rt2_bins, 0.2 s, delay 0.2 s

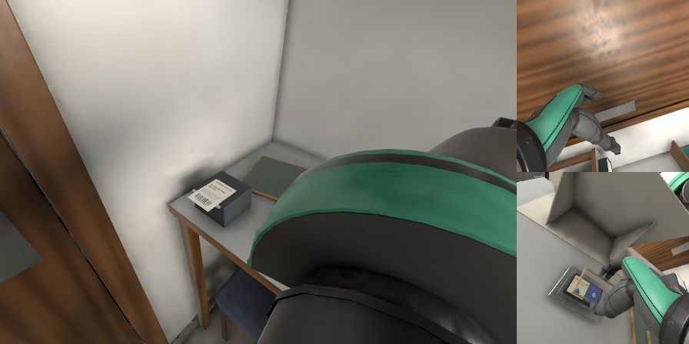R -189 -631 996, -1 -3 -100, 18 98 -3, 54, tips 15 11 125, 24 80 125, 6 80 125, -10 42 56, -22 42 51. L 345 220 1104, 21 -91 36, -98 -19 8, 96, tips 15 12 123, 21 -106 124, 4 -106 125, -13 -107 122, -28 -104 102. Base. Head -60 33. Camera 82 -78 1352, 37 -73 -58, -86 -50 8

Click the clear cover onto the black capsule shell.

0 127 128 128 129 127 127 150 128 128 128 128 128 128 128 128 128 128 128 128 128 128 128 128 128 128 128 128 128 0 128 128 128 128 128 128 128 128 128 128 128 128 128 128 128 128 128 128 128 128
